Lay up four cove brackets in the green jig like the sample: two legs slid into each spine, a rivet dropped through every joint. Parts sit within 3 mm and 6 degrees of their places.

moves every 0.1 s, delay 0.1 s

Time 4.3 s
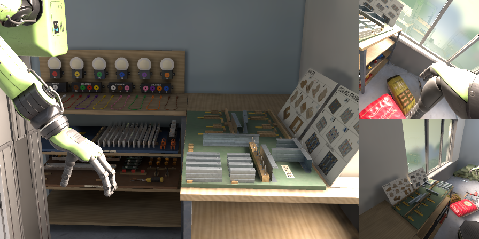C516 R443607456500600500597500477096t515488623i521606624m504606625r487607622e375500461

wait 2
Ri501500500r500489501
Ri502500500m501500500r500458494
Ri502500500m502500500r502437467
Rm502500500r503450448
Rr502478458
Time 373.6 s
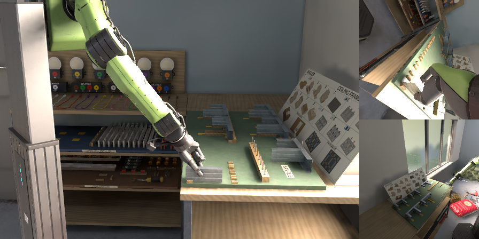C516 R514639546552581474517520597000t515538624i523550625m506550625r490540559e448535518

R501490503492501503500
R501490504491501502500i497491496r500501499
R500490504491501501500
R500492503493501501500
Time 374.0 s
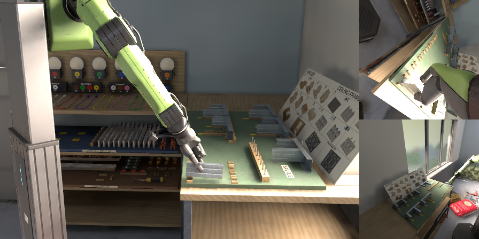C516 R514635547549580465516531594000t515538624i524549625m506550625r490542557e455528518

R500494502495501500500r500501499
R500497501
hold
hold
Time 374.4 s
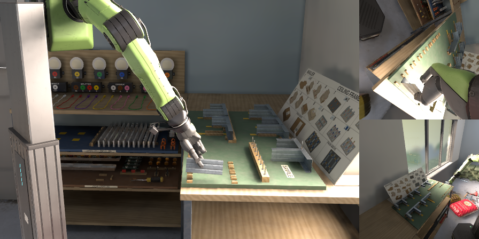C516 R514633548548577458517538591000t514538624i523549625m506550625r490543556e459524519

hold
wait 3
R502498501500504499500
R505497502501508498500
R508496502502512497500
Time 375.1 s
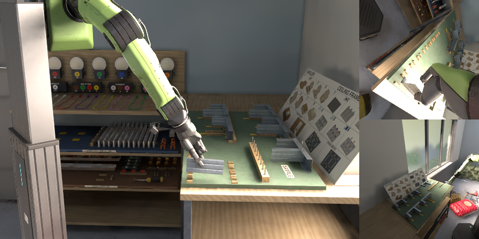C516 R515632548547577457521538590000t514538624i523549625m506550625r490543556e459524519

R509495502503515497500
R510493503504517496500
R510493504504517496500
R510493504504517495500
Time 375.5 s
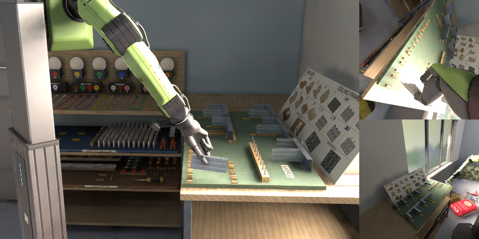C516 R519630548540577450543532584000t514538624i523549625m506550625r490543556e458527519

R510493503505517495500
R509492503505517495500
R508492503505517495500
R508492504506516495500
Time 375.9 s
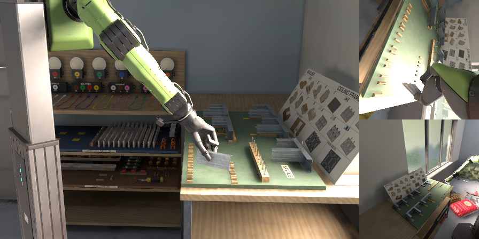C516 R522627549532578446566523572000t514538624i523549625m506550625r490543556e456530519

R507492504505515495500
R505494503504513496500
R504496502504509497500
R503497502502505498500
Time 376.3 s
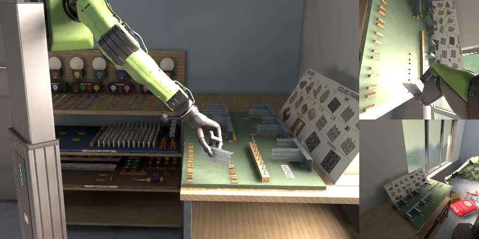C516 R525624551525580446580514558000t514538624i523549625m506550625r490543556e455534520

hold
hold
hold
B500500503
B500500511
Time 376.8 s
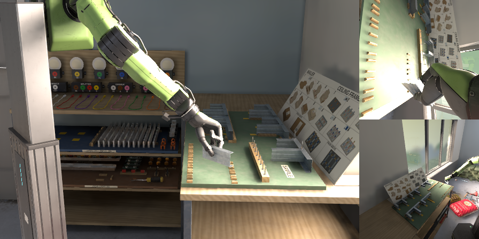C516 R525624551525580446582512556000t514538624i523549625m506550625r490543556e455535520

Rm499492496 B500500523
B500500535
R500499502 B500500545
B500500555
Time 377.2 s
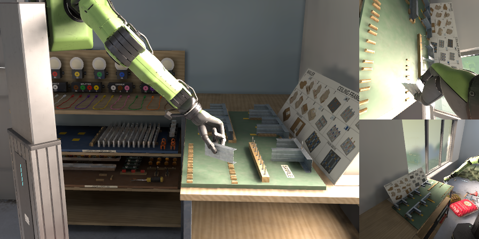C516 R529624559528580448579512561000t514538624i523549625m505550625r490543556e461535525

B500500563
R500500501 B500500569
B500500573
B500500577
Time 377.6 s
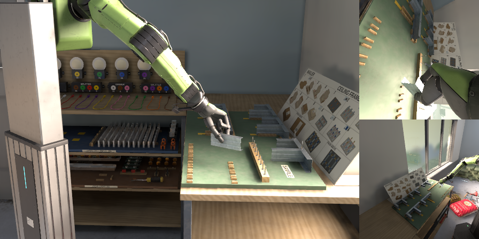C516 R537624587537580454566512574000t514538624i523549625m505550625r490543556e476535541

B500500578
B500500578
B500500576
B500500571
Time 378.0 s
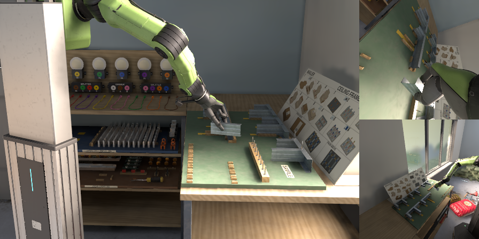C516 R540624624547580463547512587000t514538624i523549625m505550625r490543556e492535564

B500500565
B500500557
Rt501519492 B500500548
B500500537
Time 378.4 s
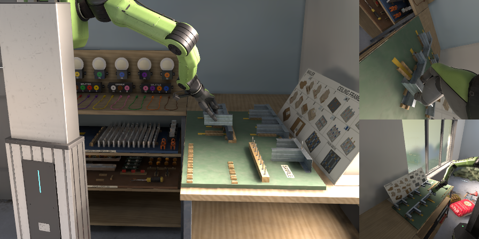C516 R537624652553580472531512594000t514538624i523549625m505550625r490543556e500535587

R500500499 B500500526
B500500514
R500499499
R500499499
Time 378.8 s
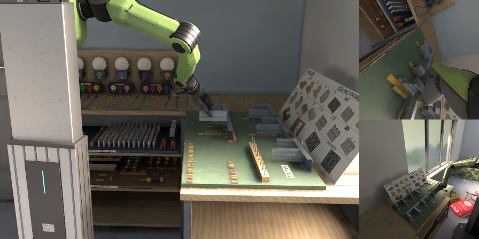C516 R532624668555580478521512597000t514538623i523549625m505550625r490543556e502535597

hold
R500500500
hold
hold
hold
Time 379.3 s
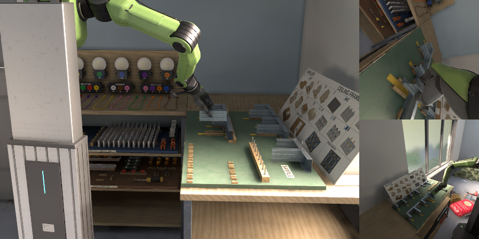C516 R532624668555580478521512597000t514538623i523549625m505550625r490543556e503534597

hold
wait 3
R498504504501498500500
R498510507501497500500
R499517505501498500500
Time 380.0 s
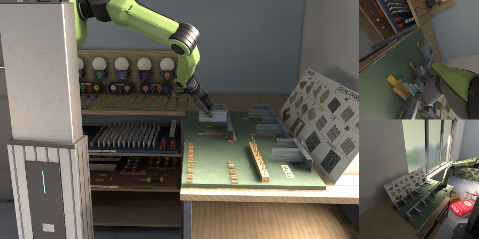C516 R532625669555581479519512597000t514538623i523549625m505550625r490543556e502536597

R500523502
R499524501500500500500
R499521501499500500500
R500516501
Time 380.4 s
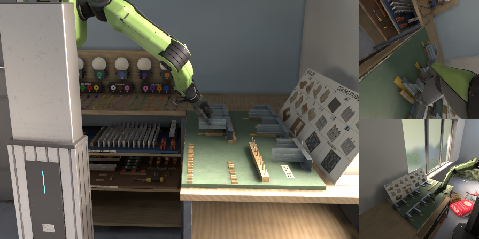C516 R532634670555581480518512598000t514538623i523549625m505550625r490543556e493550594

R500512501
R500509500500500500500
R500507500
R500504500500500500500
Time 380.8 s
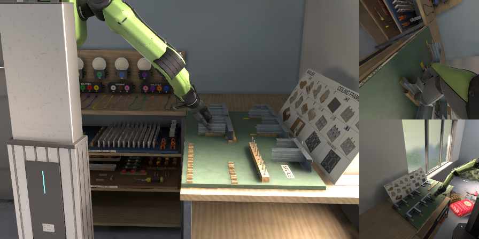C516 R532639670555581479518513597000t514538623i523549625m505550625r490543556e489557595

hold
hold
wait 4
R503501499
R506501499501500500500i498491496m501493497
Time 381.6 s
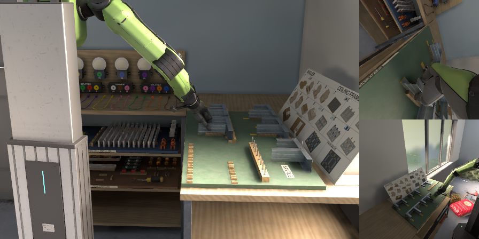C516 R532640670555581479518513598000t513537623i523548625m505549625r490543556e488558596

R508501499
R509501499501500500500
R510501499501500500500
R510501499501500500500
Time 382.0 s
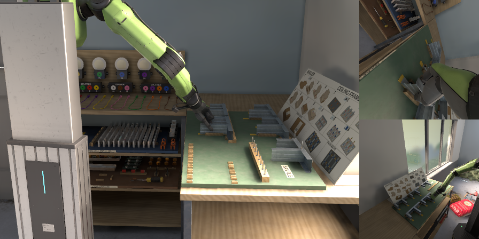C516 R534640670555581481518511598000t514537624i524548625m506549625r490543556e489557596

R510501499501500500500
R509501499501500500500
hold
hold
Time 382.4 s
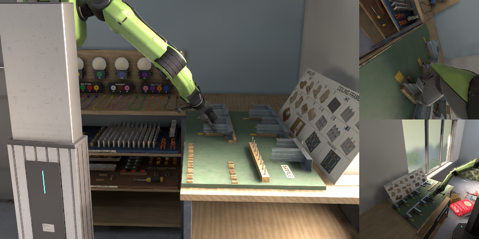C516 R538640670556581482518509598000t514537624i524548625m506549625r490543556e490556597

hold
Rt502520493m499494497
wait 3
Rt501510496i498496498m500497498
Rt500500499i500499500m500499500
R501501500t500498500i500501500m500501500
Rt500498500i500503500m500503500
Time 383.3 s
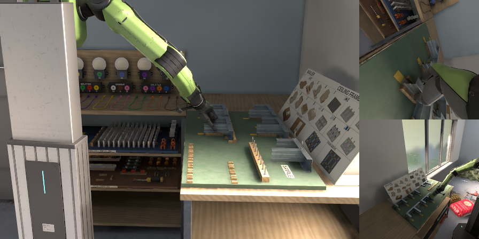C516 R538640670556581482518509598000t514536624i524549625m506550625r490543556e490556597

R500500500t500497500i501504500m500505500
Rt500493500i501512500m500512500r500499502
R499499501t501486500i501519501m500518500r500498506
R500499502t501490500r500497507
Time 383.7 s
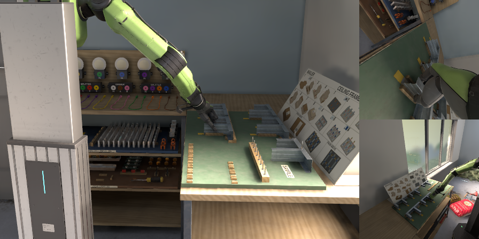C516 R538640670556581482518509598008t514532624i525554625m506556625r490543556e490556597

Rt501495500i499510500r500498506
R500500503500500500500i500509501r500500504
R500500503i499507500r500500503
R500500502
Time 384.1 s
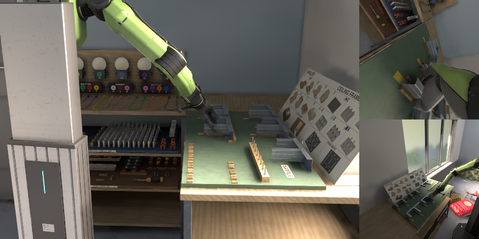C516 R538640670556581482518509598031t515522624i524568625m506570625r490540563e490557597

R500498502i499500500
R500496501500500499500i500498500
R500493501
R500489500i500499500
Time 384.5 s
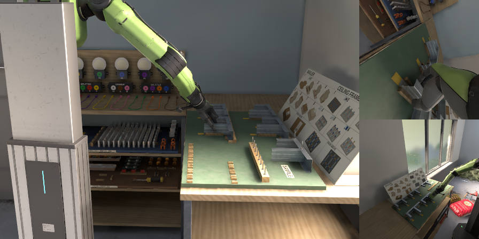C516 R538639671556581482518509598034t515522624i523572625m506570625r490540566e490557597

R500484500
R500480500
R499475500
R499472500500500500500
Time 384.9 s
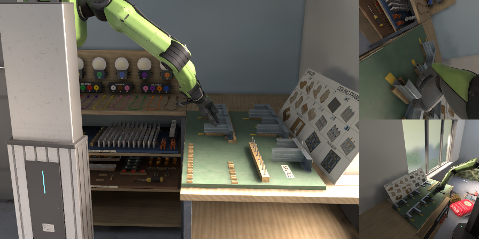C516 R538632671557580482518509598033t515522624i524571625m506570625r490540566e495550596

R500475499
R500480499
R500486500499500501500
R499491500
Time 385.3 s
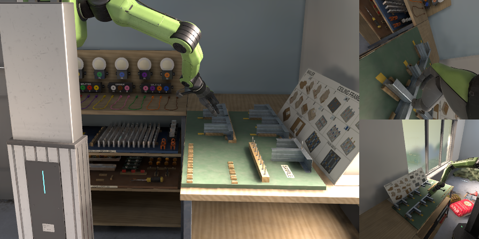C516 R538622671557581482518509598033t515522624i523571625m506570625r490540566e504533599

R499495500
hold
hold
R500500499
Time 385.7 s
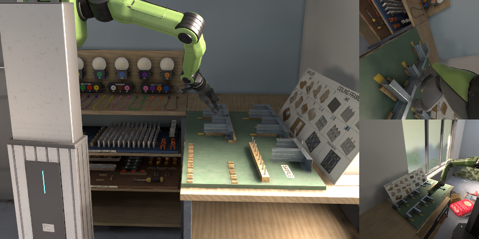C516 R538619672556581482518509598033t515522624i523571625m506570625r490540566e507527602

hold
Rt500497501i500505501m500497498
Rt500486502i498516502m499484487
Rt500474501i495526501m499474468
Rt500471498i493525498m500478459
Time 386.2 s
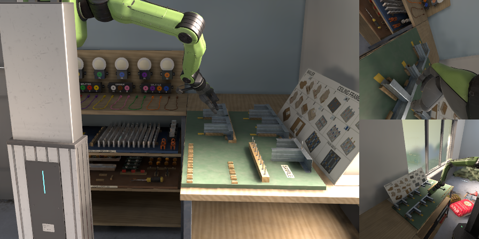C516 R538619671556581482518510598042t515514626i522582627m505559616r490540566e507527602

Rt500479497i494518496m501490469
Rm501500483
Rm501500493
Rm500500496
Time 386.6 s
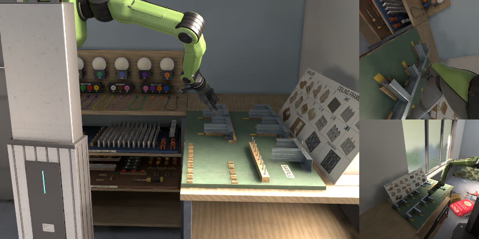C516 R538619671556581482518510598071t515488623i516605624m506544577r490540566e507527602

hold
hold
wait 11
R501502496502504502500t500508501i499485502
R503505492503508503500t500511501i499482497
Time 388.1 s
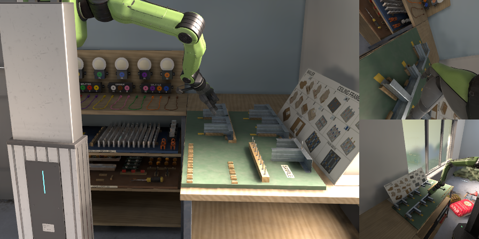C516 R538620671556581482519509598071t515488623i516605624m506543575r490540566e507527602

R505508487504512505500t500513501i500484495
R507509484506515506500t500511497i501487484
R508509482506517506500t500511490i501489486
R507509481507517506500t501513483i501490490
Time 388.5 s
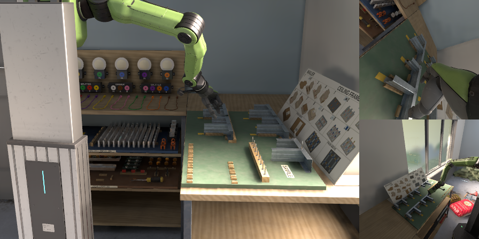C516 R540623665545586478537504593042t515505623i516580614m506543575r490540566e506527601

R507508481507517505500i501490497
R508508481507517505500t501511491i502488499
R508508481507517505500t501510497i502488500
R509507481507517504500t501510499i501495500
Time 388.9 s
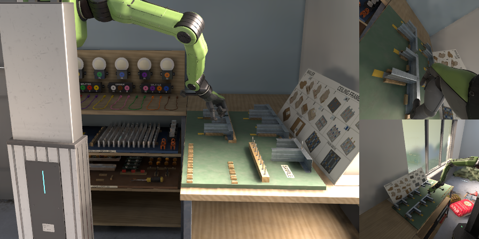C516 R543627657532592478559499581021t517519607i518567608m506543575r490540566e506527600

R509506481508518504500t501509499i500496500
R508506481508518503500
R508505480508517503500t500503500i500499500
R509504479508517503500t500499499i501496498m500500499
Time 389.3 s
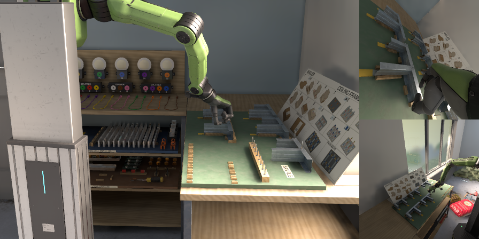C516 R546630649522596482579494562008t518530606i518562608m506543575r490540566e505527598

R510503480508517502500t500500501i500499500m500501500
R510504480508518501500t500501500i500499500
R509503480508517501500t500506498i500495498m500500498r500501498
R509502480508516501500t500501499i500499500m501500500r500500501
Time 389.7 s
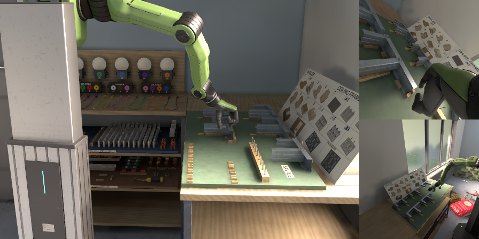C516 R550632640515598489592490538007t518530606i518560607m506544574r490540566e505526597

R508501483507513500500t500505499i500497499m500500499r500500499
R506501488505510500500t500500501i499504501m500500501r500500501
R503500494t500500501
Rm500500501r500500501
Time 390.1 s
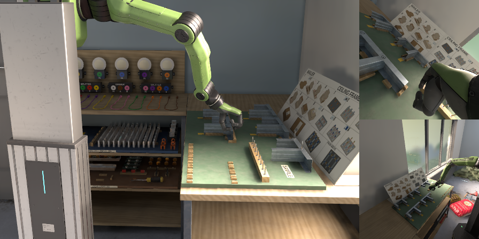C516 R553633634513599496597488520003t518534606i518559607m506543573r490540565e504526595

Ri500501501
hold
R499500500500501500500 B500500501
B500500509
R500499500500500500500 B500500520
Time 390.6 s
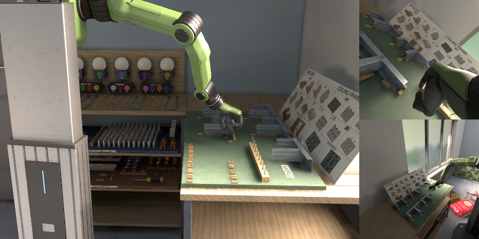C516 R554633634513599496597488520005t518533606i518561608m506544574r490540566e504526595

R500499501 B500500524
B500500516
B504500501
B513500487
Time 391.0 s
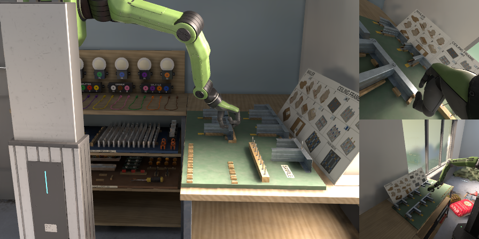C516 R552633644513599496596488525005t518533606i518561608m506544574r490540566e506526602

B525499475
R501501502 B535499465
R501501503 B544498458
R500500502 B553498451
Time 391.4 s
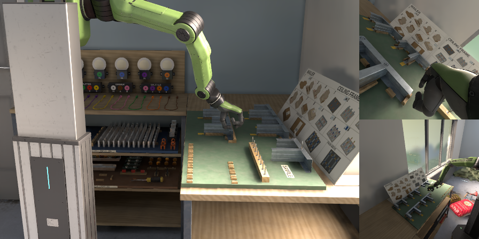C516 R556633641513599496598488517005t518533606i518561608m506544574r490540566e506526603

B559497444
B563496439
B566496437
B567496439
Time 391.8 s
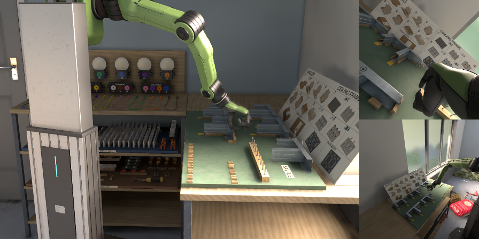C516 R563633635512599493599488500005t518533606i518561608m506544574r490540566e507526607

B566496439
B563496441
B559497446
B552497452
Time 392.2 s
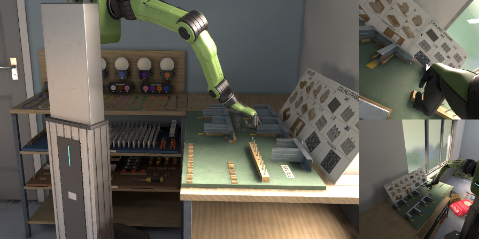C516 R569633630510599491598488482005t518533606i518561608m506544574r490540566e509526612

B544498459
B534498468
B524499478
B513499488
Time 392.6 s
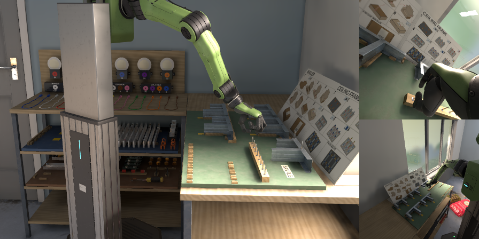C516 R573633625509599490595488470005t518533606i518561608m506544574r490540566e512526615

R499499500
hold
hold
hold
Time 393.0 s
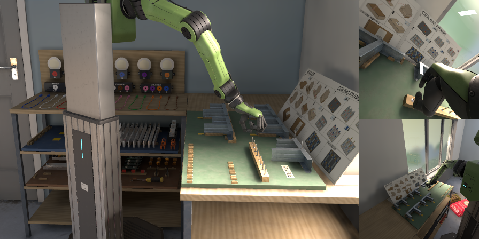C516 R574633626509599490595488470005t518533606i518561608m506544574r490540566e512526616

hold
hold
hold
hold
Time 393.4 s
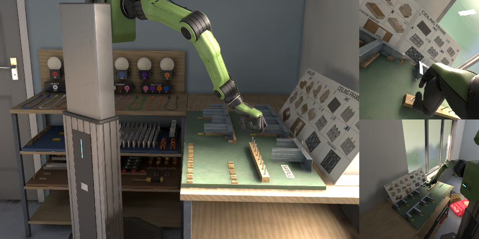C516 R574633625509599490594488469005t518533606i518561608m506544574r490540566e512526616

hold
hold
hold
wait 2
R499499496500501500500
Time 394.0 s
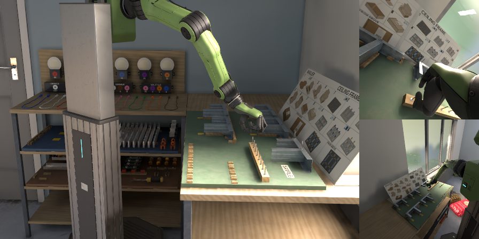C516 R573633625509599490594488469005t518533606i518561608m506544574r490540566e512526616

R499499493
R499499495499501500500
hold
R499500500
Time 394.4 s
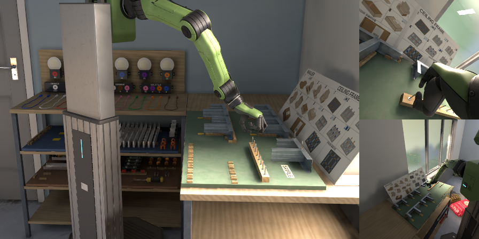C516 R573632623509599489594488468005t518533606i518561608m506544574r490540566e512525616

hold
hold
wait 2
R500503500501500500500
R500507500
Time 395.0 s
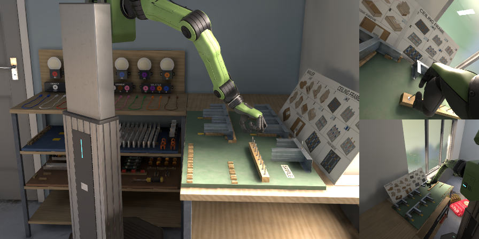C516 R573632623509599489594488468005t518533606i518561608m506544574r490540566e512525616

R500513500
R499519500500501500500
R500520501500502500500
R501516502500502500500
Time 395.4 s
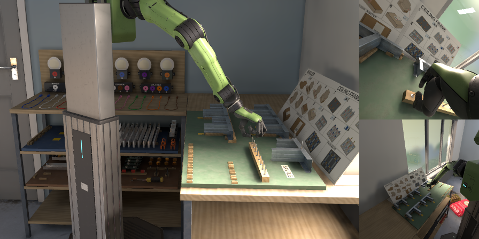C516 R573638623509599490594488467005t518533606i518561608m506544574r490540566e505535614

R501508501
hold
hold
hold
